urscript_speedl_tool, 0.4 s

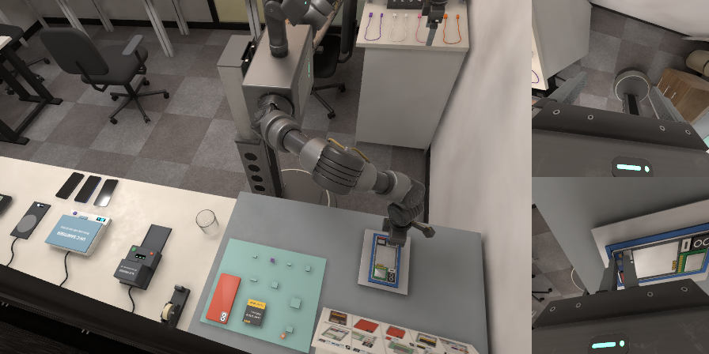R 275 1091 470, 0 100 0, -27 0 -96, 11. L 518 826 1195, 0 100 0, -25 0 -97, 110. Base. Camera 1128, -11 81 57, 99 14 0

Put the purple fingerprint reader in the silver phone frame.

speedl(in_tool([-0.002, 0.000, -0.018, 0.00, 0.00, 0.00]), a=5) # right
rq_move(194) # right
speedl(in_tool([0.000, 0.000, 0.000, 0.00, 0.00, 0.00]), a=5) # left
rq_move(0) # left
set_base([0.000, 0.000, 0.000])
